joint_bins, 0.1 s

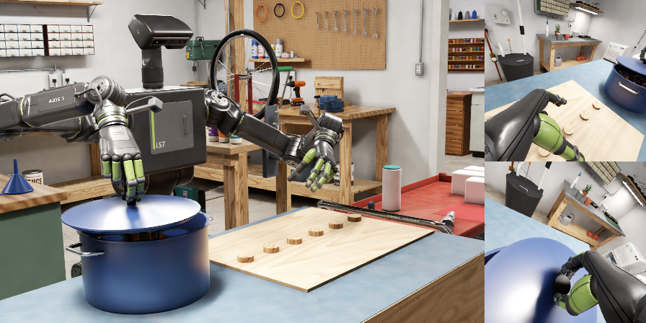R joints 121 77 -107 105 71 -77 50, 488 -440 1104, 0 0 -100, 92 -39 0, 29, tips 16 23 124, 25 67 125, 8 67 125, -10 43 56, -22 42 51. L joints 47 42 -34 100 87 -67 30, 499 103 1038, -27 -65 -71, -93 38 1, 96, tips 15 10 124, 23 -100 126, 6 -104 125, -10 -40 66, -21 -39 60. Torso joints 443. Base. Camera 1516 -1179 1383, -68 71 -17, 72 69 -3

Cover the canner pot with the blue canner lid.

128 128 128 128 128 128 128 37 128 128 128 128 128 128 128 128 128 128 128 128 128 128 128 128 128 128 128 128 128 128 255 128 128 128 128 128 128 128 128 128 128 128 128 128 128 128 128 128 128 128
